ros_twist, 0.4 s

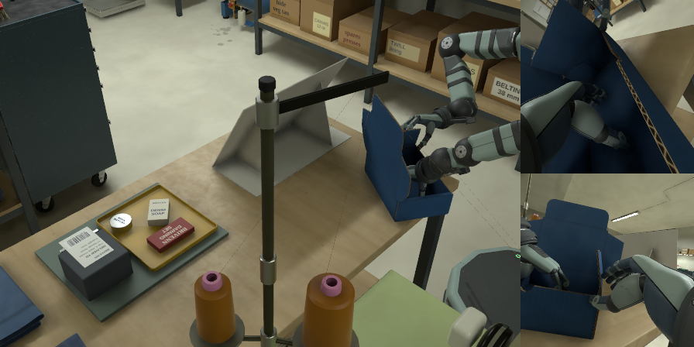R 484 -108 904, 59 60 -53, 78 -26 58, 35, tips 13 15 105, 17 63 105, 3 63 105, -10 57 102. L 538 31 833, 3 -1 -100, -29 96 -2, 80, tips 10 7 104, 17 -84 105, 3 -87 104, -11 -84 102. Base. Camera 1115 1118 1808, -12 -78 -61, -99 16 -1

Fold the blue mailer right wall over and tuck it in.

right_twist: {linear: {x: 0.041, y: 0.019, z: 0.004}, angular: {x: -0.10, y: 0.17, z: 0.51}}
right_gripper: {position: 0.044}
right_thumb: {thumb_x: -0.001, thumb_y: -0.010, thumb_z: 0.000}
right_index: {index_x: 0.000, index_y: 0.015, index_z: 0.000}
right_middle: {middle_x: 0.000, middle_y: 0.015, middle_z: 0.000}
right_ring: {ring_x: 0.000, ring_y: 0.026, ring_z: -0.002}
left_twist: {linear: {x: -0.002, y: -0.001, z: 0.001}, angular: {x: 0.00, y: 0.00, z: 0.00}}
left_gripper: {position: 0.065}
left_thumb: {thumb_x: -0.001, thumb_y: -0.010, thumb_z: 0.001}
left_index: {index_x: -0.001, index_y: 0.006, index_z: 0.001}
left_middle: {middle_x: -0.001, middle_y: 0.003, middle_z: -0.002}
left_ring: {ring_x: 0.000, ring_y: 0.000, ring_z: 0.000}
cmd_vel: {linear: {x: 0.000, y: 0.000}, angular: {z: -0.002}}
